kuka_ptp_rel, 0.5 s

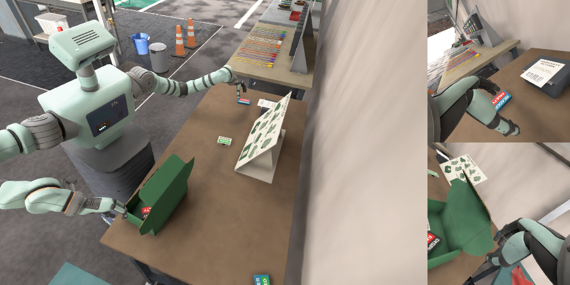R joints 112 108 -105 130 100 -28 18, 461 -269 1041, 23 17 -96, 79 55 28, 26, tips 12 20 105, 18 59 105, 3 58 105. L joints 9 52 40 91 51 -106 102, 392 711 925, 37 1 -93, 5 -100 1, 73, tips 13 4 104, 18 -82 105, 3 -82 105. Torso joints 218. Base. Camera 857 -378 1695, -36 59 -72, 84 55 4

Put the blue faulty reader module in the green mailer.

R: PTP_REL {A1 0.01, A2 0.08, A3 0.01, A4 0.05, A5 0.04, A6 -0.01, A7 -0.06}
R: GRIP(26.4)
L: PTP_REL {A1 6.24, A2 4.95, A3 -3.56, A4 -24.28, A5 -11.86, A6 14.55, A7 -0.36}
